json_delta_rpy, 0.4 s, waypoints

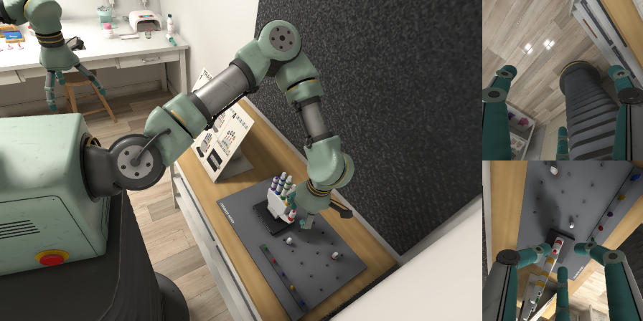R 10 -625 197, 14 -10 -99, -13 98 -12, 42, tips 0 -29 146, 25 14 146, -25 14 146. L 482 -13 337, 0 0 -100, 0 -100 0, 142, tips 0 82 147, 71 -41 147, -71 -41 147. Base. Camera -326 -276 820, 65 -26 -71, -27 -96 11

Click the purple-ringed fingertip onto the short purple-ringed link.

{"right": {"position": {"x": -3.8, "y": -0.6, "z": -129.2}, "rotation": {"roll": -0.2, "pitch": 0.1, "yaw": 0.1}, "grip": 0.29, "thumb": {"thumb_x": 0.0, "thumb_y": -0.1, "thumb_z": 0.0}, "index": {"index_x": 0.1, "index_y": 0.0, "index_z": -0.1}, "middle": {"middle_x": -0.1, "middle_y": 0.0, "middle_z": -0.1}}, "left": {"position": {"x": 0.2, "y": -0.3, "z": -0.2}, "rotation": {"roll": 0.1, "pitch": 0.0, "yaw": 0.0}}}
